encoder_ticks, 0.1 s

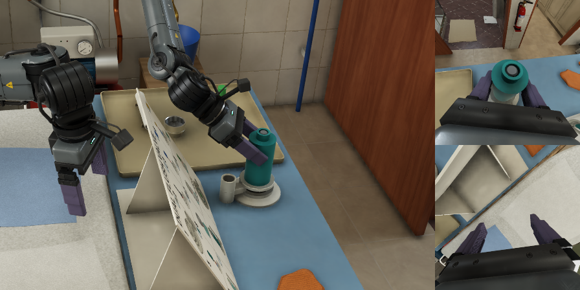R joints 15 -2 -35 91 58 -103 136, 464 -62 241, 6 13 -99, 37 -92 -10, 94. L joints 22 41 -69 74 27 -49 -101, 544 386 119, 69 40 -61, 50 -86 0, 60. Torso joints 686. Base. Camera 1155 -758 1030, -44 69 -58, 81 58 8
2215,2031,1654,3088,2711,871,3598,94,2295,2512,1263,2893,2356,1496,896,60,686,0,0,2048

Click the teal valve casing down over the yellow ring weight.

2215,2031,1654,3089,2711,870,3598,94,2297,2512,1266,2896,2348,1488,895,52,686,0,0,2048
